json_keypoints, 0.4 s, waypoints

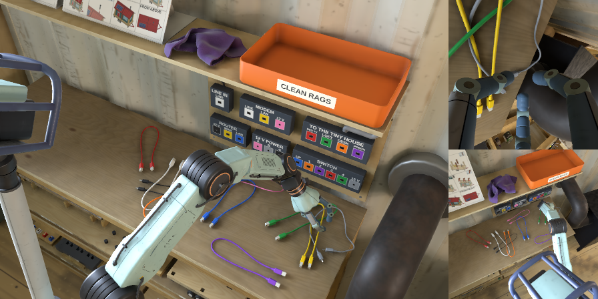R 588 -329 85, 7 -64 -77, -16 -77 62, 29, tips 0 -22 147, 19 12 147, -19 11 147. Base. Camera -347 -514 1298, 61 37 -70, 51 -86 0
{"arm": {"points": [580.1, -253.1, 177.0, 592.0, -310.7, 69.6, 584.2, -348.1, 99.9], "thumb": [0.0, -22.3, 146.8], "index": [19.3, 11.6, 147.0], "middle": [-19.4, 11.0, 146.6]}, "base": [0.0, 0.0, 0.000]}

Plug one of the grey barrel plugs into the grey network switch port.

{"arm": {"points": [588.9, -233.3, 173.4, 594.1, -308.7, 77.2, 568.4, -334.9, 108.3], "thumb": [0.0, -22.4, 146.8], "index": [19.3, 11.7, 147.0], "middle": [-18.9, 11.3, 146.6]}, "base": [-0.3, 0.3, 0.000]}
